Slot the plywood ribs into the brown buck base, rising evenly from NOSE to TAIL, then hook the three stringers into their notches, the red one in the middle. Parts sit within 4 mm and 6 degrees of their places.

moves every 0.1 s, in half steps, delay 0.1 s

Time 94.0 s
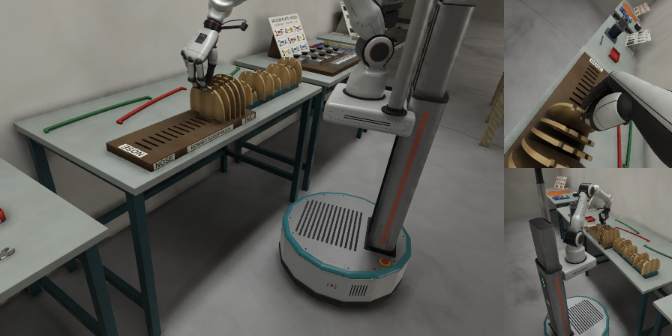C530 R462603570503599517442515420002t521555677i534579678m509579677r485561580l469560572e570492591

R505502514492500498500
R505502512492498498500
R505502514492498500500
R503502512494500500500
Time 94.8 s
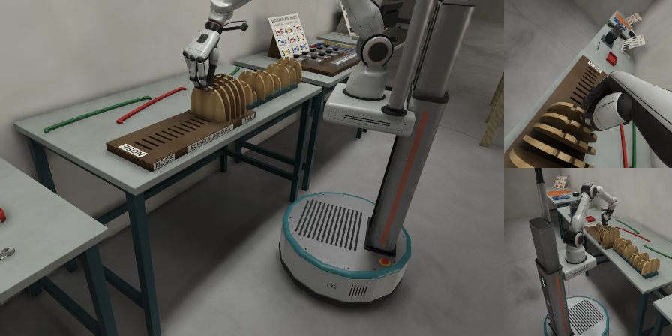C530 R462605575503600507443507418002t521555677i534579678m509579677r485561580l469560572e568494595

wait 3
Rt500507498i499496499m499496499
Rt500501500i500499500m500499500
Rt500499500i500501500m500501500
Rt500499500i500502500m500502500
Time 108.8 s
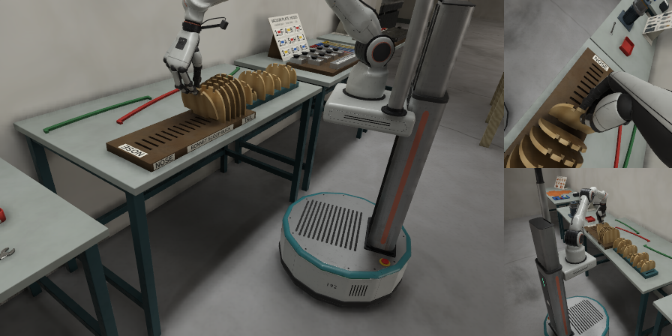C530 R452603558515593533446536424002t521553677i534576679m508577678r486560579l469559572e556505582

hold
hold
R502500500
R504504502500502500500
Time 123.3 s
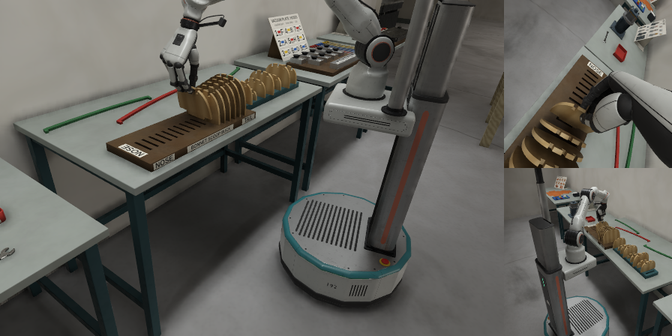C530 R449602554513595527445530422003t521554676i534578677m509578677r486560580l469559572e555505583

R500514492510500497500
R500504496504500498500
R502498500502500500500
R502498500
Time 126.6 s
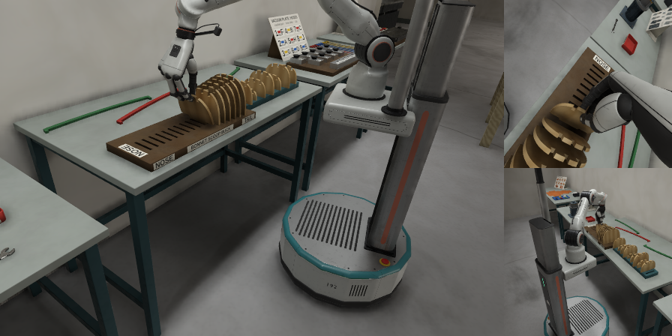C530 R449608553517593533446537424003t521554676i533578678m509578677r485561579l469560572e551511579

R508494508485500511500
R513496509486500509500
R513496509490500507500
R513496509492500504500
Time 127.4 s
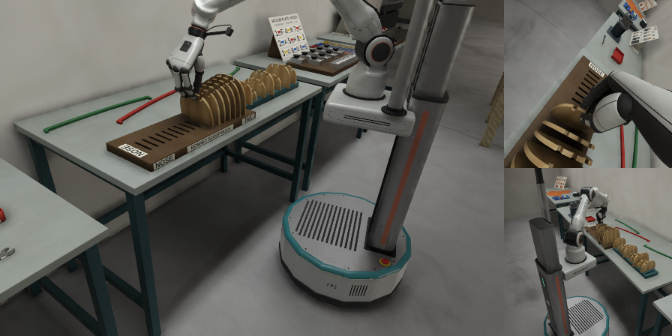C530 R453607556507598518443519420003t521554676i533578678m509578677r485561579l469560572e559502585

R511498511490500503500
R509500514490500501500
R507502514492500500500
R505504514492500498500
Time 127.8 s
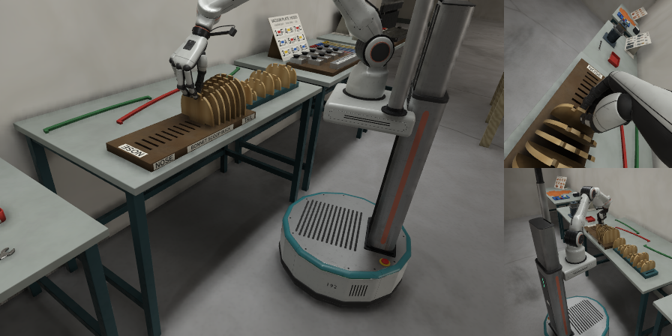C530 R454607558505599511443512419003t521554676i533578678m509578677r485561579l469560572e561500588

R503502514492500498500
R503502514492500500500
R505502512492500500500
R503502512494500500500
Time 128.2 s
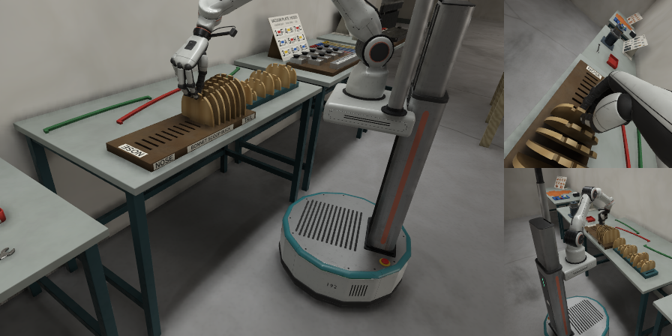C530 R454608561505600504443506418003t521554676i533578678m509578677r485561579l469560572e560500591

R503504512494500500500
R505504510
R504504508498500500500
hold
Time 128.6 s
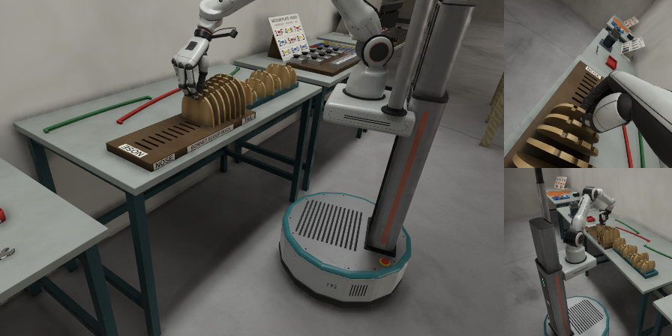C530 R454609563504600502443504418003t520554676i533578678m509578677r485561579l469560572e560500592

R504500502
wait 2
Rt501509498i499495498m500497499
Rt500502500i500499500m500499500
Rt500499500i500501500m500501500
Rt500499500i500502500m500502500
Rt500498500i500502500m500502500
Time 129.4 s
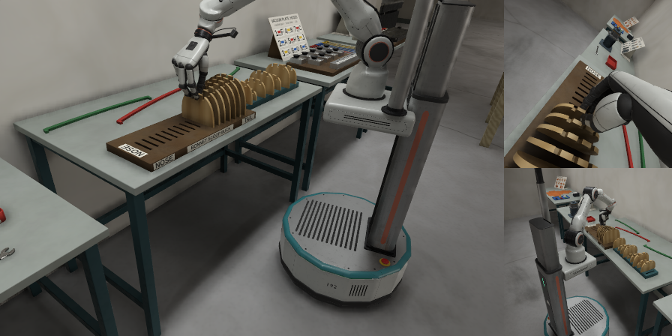C530 R454609563505600502443504418005t520552677i533579678m509579678r485561579l469560572e560500592

Ri500502500m500502500
Rt501498499
Ri500501500
Rm500501500
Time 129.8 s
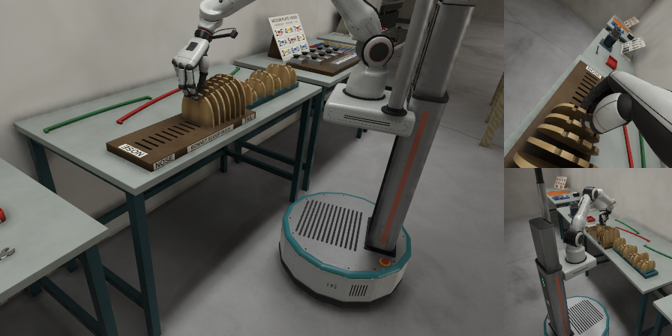C530 R454610563505600502443504418009t520550676i533581678m509581678r485561579l469560572e560501592

hold
Rr501500500l499500500
R502496500
R502492500
R502486500
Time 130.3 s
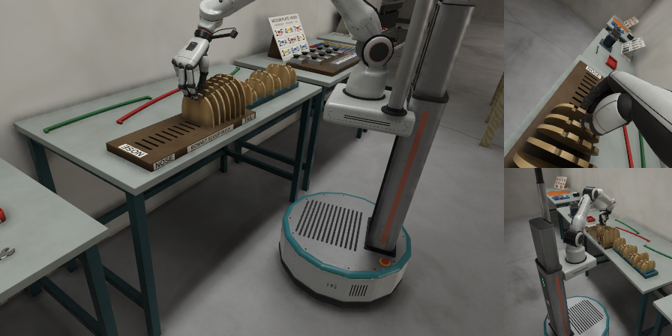C530 R454609562505600502443504418011t521550676i533581678m509582678r486561579l468559572e560500592

R502476502t500497501i500505500m500504500r499499502l502498503
R504462506r500495505l501499504
R513450515m500504500r499497508l502497507
R526450535r500499505l501499504
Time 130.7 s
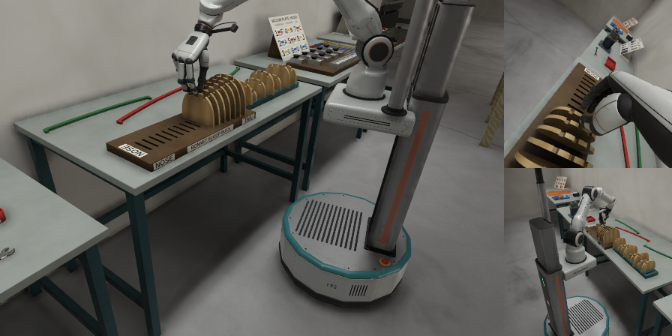C530 R455602564504600502443504418017t521547677i533586678m509586678r486557584l469558576e563498593

R537456556i501501500r500500503l502497505
R548466573r500501505l501498504
R557472585500500500500
R561478589r500501504l500500503
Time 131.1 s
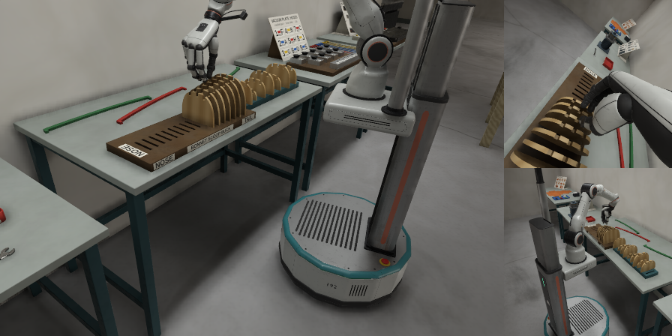C530 R463595576504600501443503418018t521547677i534587678m509586678r486557590l470555582e570492596

R563482593500498500500r500500503
R561486591r500499502l500501502
R563490593
R563496591500500498500
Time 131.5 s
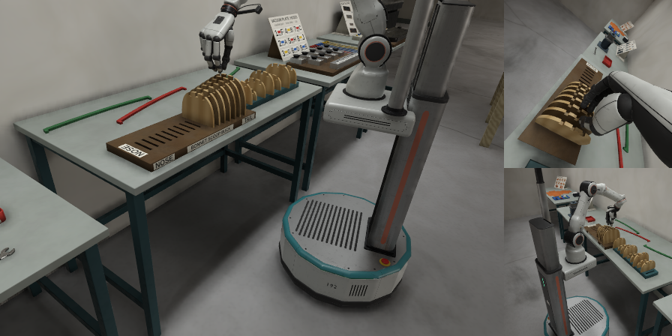C530 R476591597502600501443502418019t521547677i534587678m509586678r486557593l470555584e580487602

R563500593
R563502593
R561506591
R561508593
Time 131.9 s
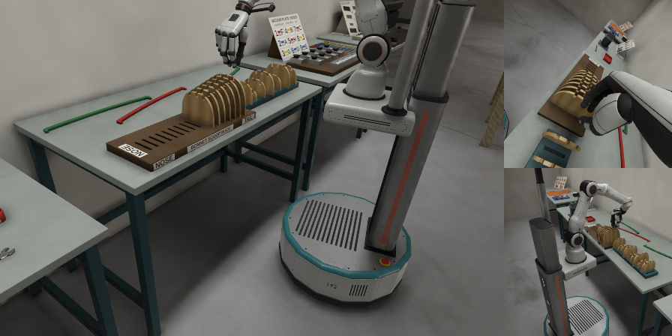C530 R489591617502600500443501418019t521547677i534587678m509586678r486557593l469555585e587484607

R561508593
R563508591500500500500
R563508591
R563508593
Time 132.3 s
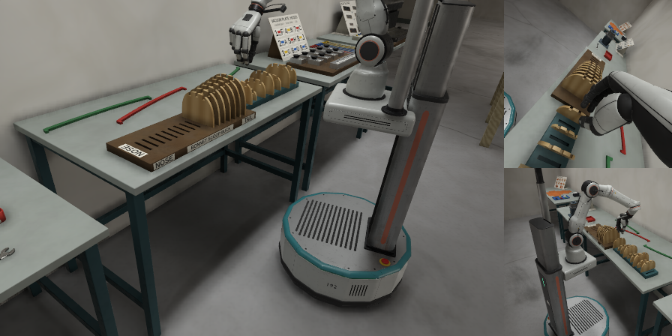C530 R502593637500600500443500418019t521547677i534587678m509586678r486557593l469555585e591484612

R561508593502498498500
R561508591
R561508593502500498500
R561508593
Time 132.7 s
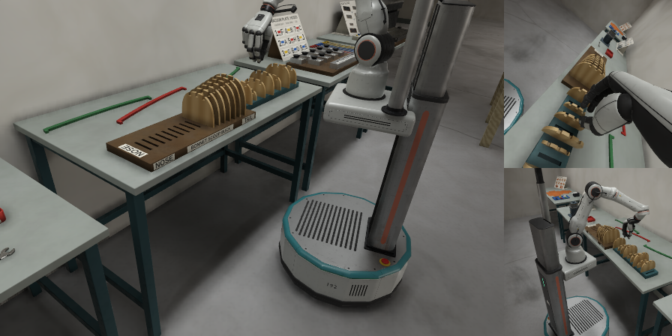C530 R516595660500600500444500417019t521547677i534587678m509586678r486557593l469555585e594486622

R561508593502500500500
R561508593
R559508589
R559510587
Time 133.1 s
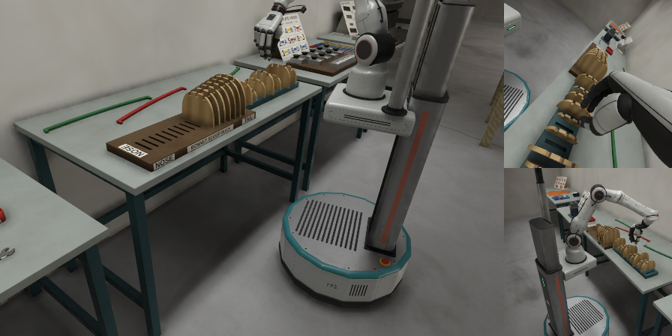C530 R528596678499600500444499417019t521547677i534587678m509586678r486557593l469555585e595489629

R555514581
R544518566
R531524548502500500500
R517526525
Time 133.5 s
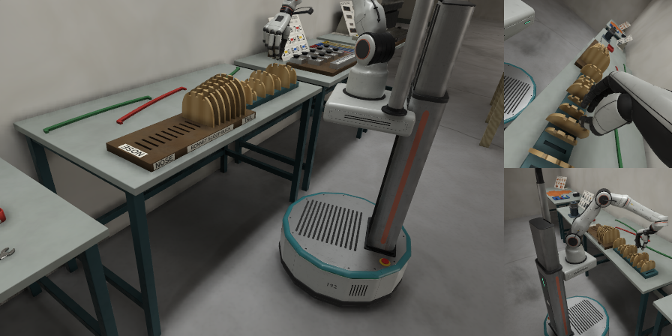C530 R538600694499600500444499417019t521547677i534587678m509586678r486557593l469555585e596494639

R509524510
R502514502
hold
hold
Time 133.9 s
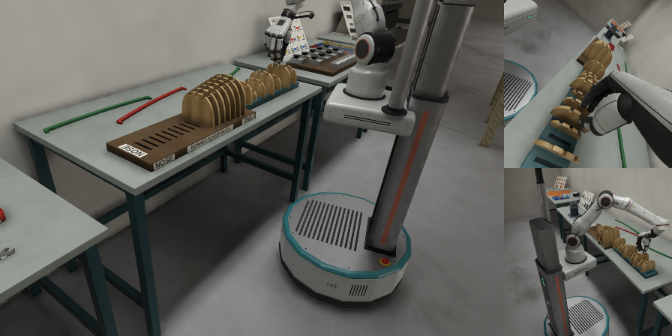C530 R540604697499600500444500417019t521547677i534587678m509586678r486557593l469555585e596497643

hold
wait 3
R500500496
R500500494
hold
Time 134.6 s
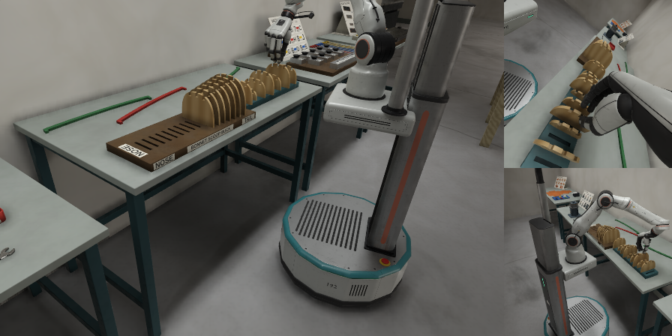C530 R540604697499600501444500417019t521547677i534587678m509586678r486557593l469555585e596497643

hold
R500500500
R500514498
R500526496498500500500t501503500i500497500m500498500
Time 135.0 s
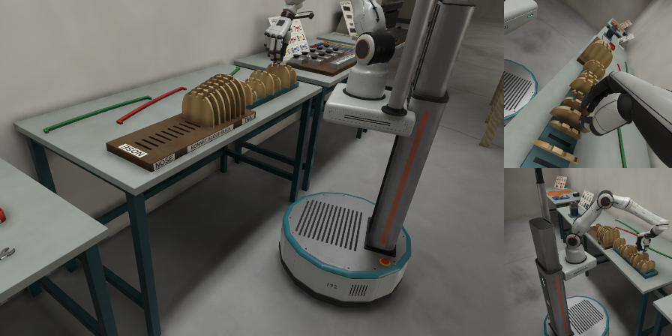C530 R539606697499600501444500417019t521547677i534587678m509586678r486557593l469555585e596497643

R500528496t501505500i500495500m500495500
R500522500t500505500i500495500
R500512498t500505500i500495500m500495500
Rt500505500i500495500m500495500
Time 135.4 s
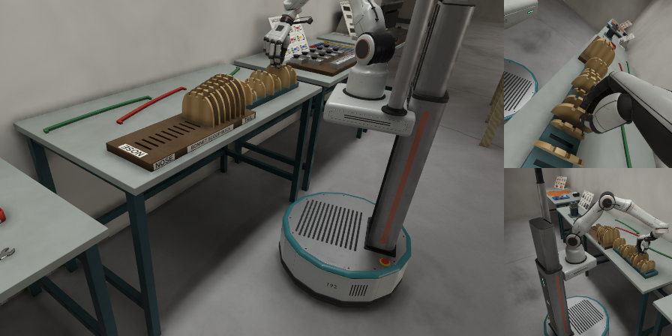C530 R539611696500600499444499417009t521551677i534582678m509582678r486557593l469555585e595499645

Rt500505500i500494500m500495500
Rt500501500i499499500m499500500
Rt501507497i499497498m499498498r500500499l501500499
Rt501513495i498495497m499496497r500500496l501501496
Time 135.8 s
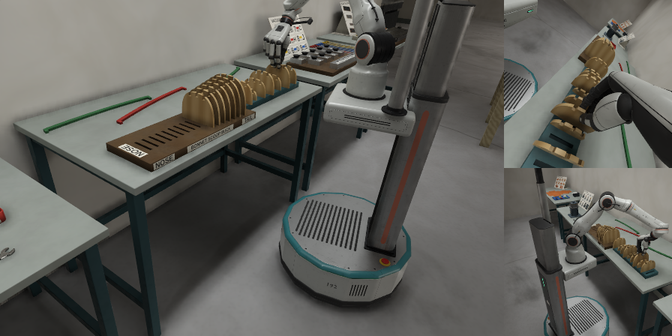C530 R539611696499600500444499417005t521553677i534579679m509579678r486557593l469555585e595499645

R502496498t502516494i498493497m500493497
R502484498r500500496l501501496
R502468500t502514496r500500496l501501496
R502452500i499492498r500500496
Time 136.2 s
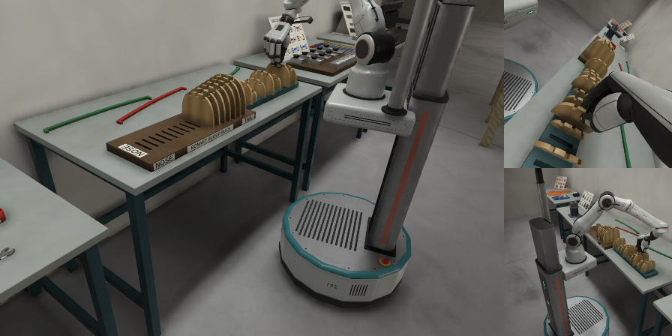C530 R539609696499600500444499417003t521555676i533579678m509579677r486557589l470557580e595498644

R502440498r500501496l500501497
R500428494i499492497r500501496l500501497
R495420490
R485422477500500498500t501514495r499501496l500501497
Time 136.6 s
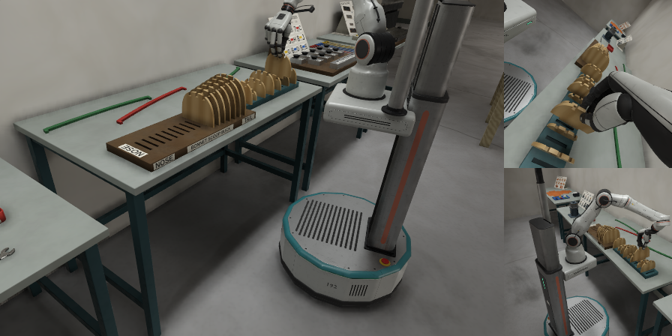C530 R539593696499600500444500417003t521555676i534579678m509579678r486558583l470558575e597494639

R476432459
R460440436
R452448423500500500500r500502498l500501498
R447456415
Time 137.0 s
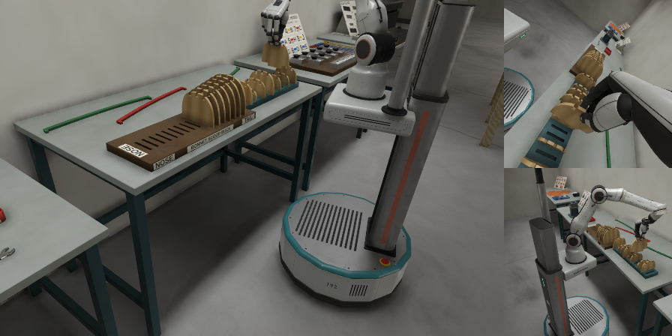C530 R532581686500600501444500417003t521555676i534579678m509579678r486559581l469559573e598489632

R445462411500500500500
R445470413
R443474411500500500500
R445478411
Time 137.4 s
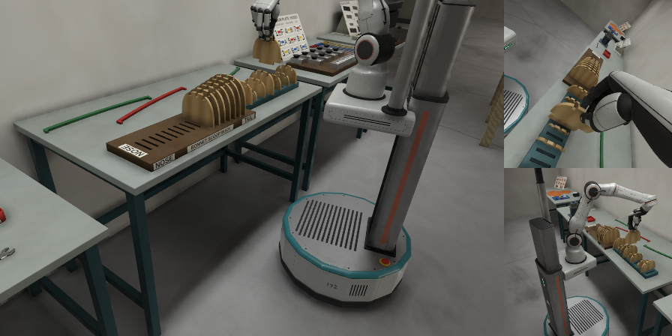C530 R520573666501600502444502417003t521555676i534579678m509579678r486560579l469560572e598484620

R443480409
R443480411500500502500
R443482411
R443482409500500502500
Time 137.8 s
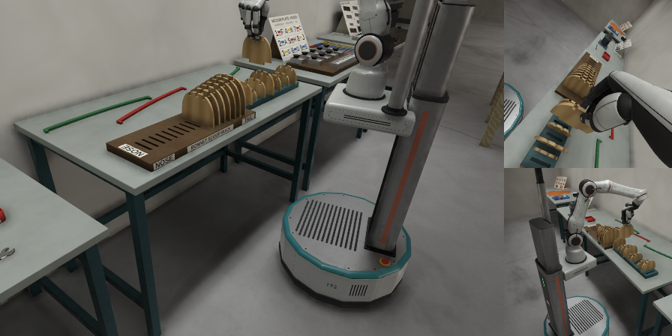C530 R506569644502600503444504417003t521555676i534579678m509579678r486560579l469560572e598481610

R441482409
R443480411
R443480409500500502500
R445482413
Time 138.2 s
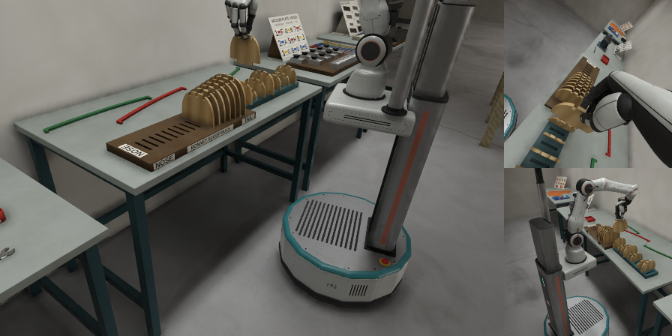C530 R494565626502600504444504417003t521555676i534579678m509579678r486560579l469560572e597481606

R443482411
R443486413
R443490411500500502500
R441498409
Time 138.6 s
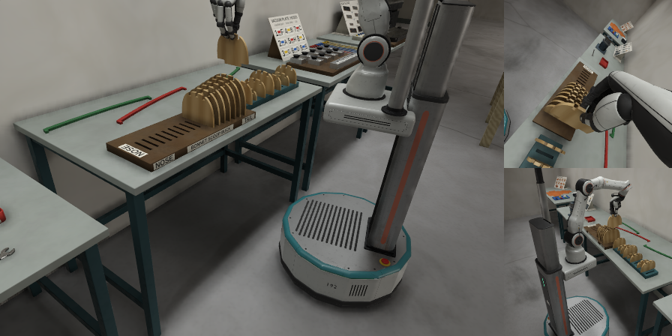C530 R482562606503600504444505417003t521555676i534579678m509579678r486560579l469560572e592482602

R441504409
R443512413500500502500
R443514411
R443512411
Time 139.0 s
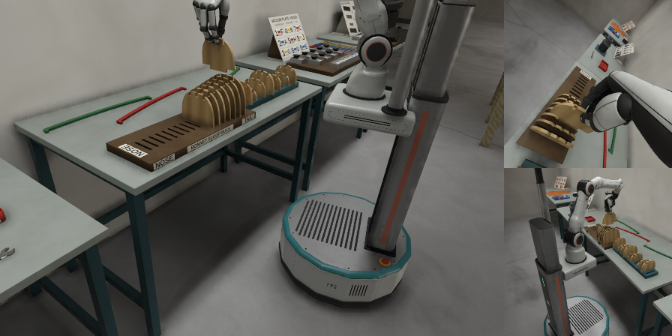C530 R469564586503600506444507417003t521555676i534579678m509579678r486560579l469560572e584485598

R443510411500500504500
R445510417
R448514421
R454532432500500502500
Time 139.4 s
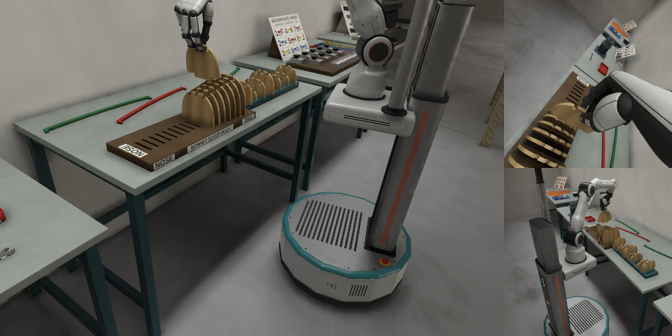C530 R456567566503600506444507417003t521555676i534579678m509579678r486560579l469560572e573490593

R465550448
R474572461
R482584473
R487584483500500502500
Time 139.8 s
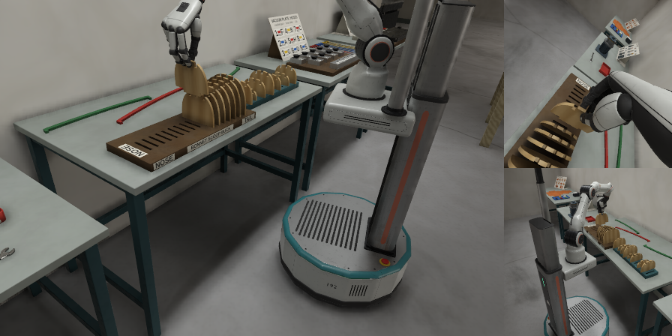C530 R449580554504600507445508417003t521555676i534579678m509579678r486560579l469560572e563497588

R491572486504500502500
R496552492508500500500
R498542492512500495500
R493536490520502493500
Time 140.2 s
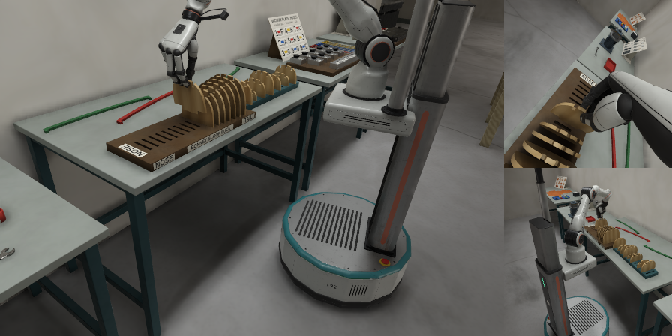C530 R447596551506599513445514418003t521555676i534579678m509579678r486560579l469560572e557504585

R493538484524502491500
R495536482524500491500
R495532484524500491500
R497522488518500495500
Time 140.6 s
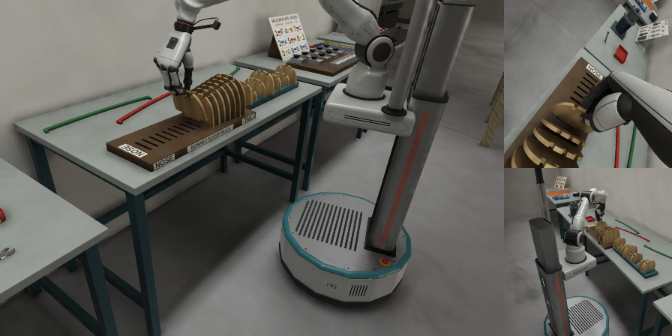C530 R445604548514594530446533422003t521555676i534579678m509579678r486560579l469560572e550513578

R498514492512500497500
R500504496
R502500500502500500500
hold
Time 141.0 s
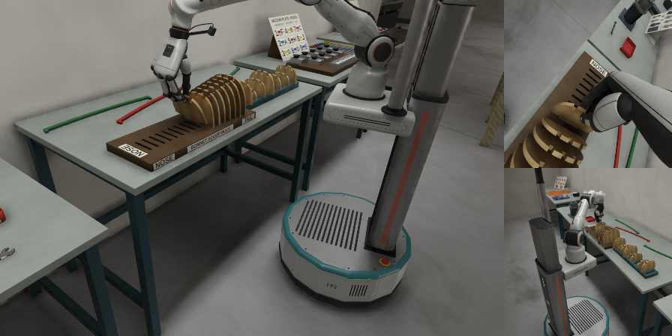C530 R445606547516592535447538424003t521555676i534579678m509579678r486560579l469560572e548517576

hold
R502498500
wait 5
R504496504
hold
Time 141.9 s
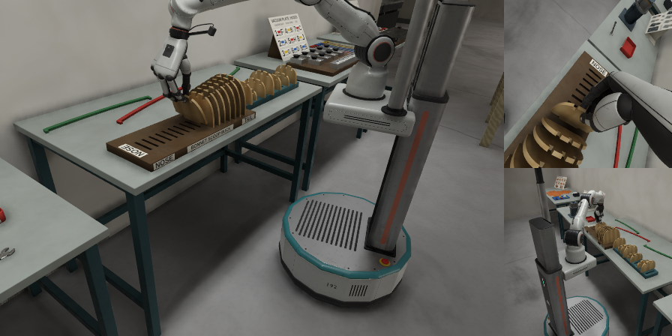C530 R445606547516592535447538424003t521555676i534579678m509579678r486560579l469560572e548517576

R504496504
hold
hold
hold
R506500502
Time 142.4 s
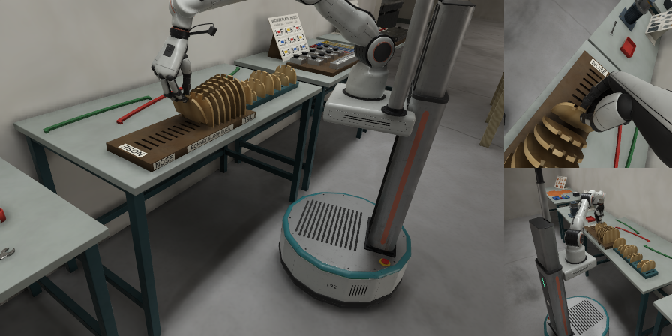C530 R445606547516592535447538424003t521555676i534579678m509579678r486560579l469560572e548516576

R508504504500498504500
R508506504
R506506502
R502506500
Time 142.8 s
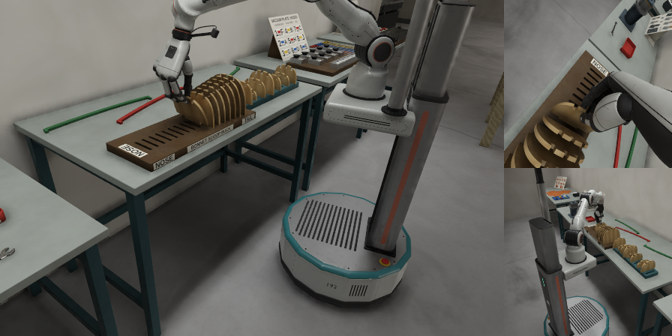C530 R446608548514593535447537424003t521555676i534579678m509579678r486560579l469560572e549514576

R502506500
R504504502
R504504502
R502502502498500502500
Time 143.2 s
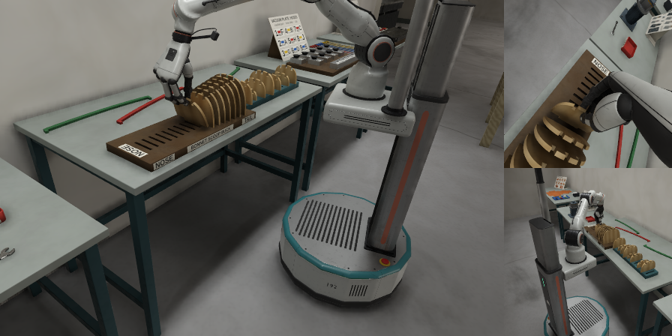C530 R446609548514593535447537424003t521555676i534579678m509579678r486560579l469560572e549515576

R502498502500500500500
R504496502
hold
Rt501513496i498494498m499493496r499501500
